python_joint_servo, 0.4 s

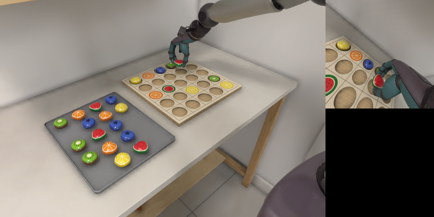R joints 31 59 36 66 -28 28 -9, 745 -87 813, 0 1 -100, 98 18 0, 36, tips 15 21 124, 24 73 125, 6 72 125, -10 43 56, -22 42 51. Torso joints 571. Camera 53 424 1256, 66 -41 -62, -53 -85 0
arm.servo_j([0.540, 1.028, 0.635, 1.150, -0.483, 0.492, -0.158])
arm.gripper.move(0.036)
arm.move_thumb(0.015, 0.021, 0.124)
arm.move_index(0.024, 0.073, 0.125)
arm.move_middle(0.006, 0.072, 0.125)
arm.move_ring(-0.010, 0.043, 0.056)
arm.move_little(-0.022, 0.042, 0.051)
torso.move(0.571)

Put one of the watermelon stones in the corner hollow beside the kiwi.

arm.servo_j([0.449, 1.219, 0.568, 0.724, -0.464, 0.655, -0.127])
arm.gripper.move(0.022)
arm.move_thumb(0.016, 0.033, 0.122)
arm.move_index(0.023, 0.067, 0.125)
arm.move_middle(0.006, 0.067, 0.124)
arm.move_little(-0.021, 0.041, 0.051)
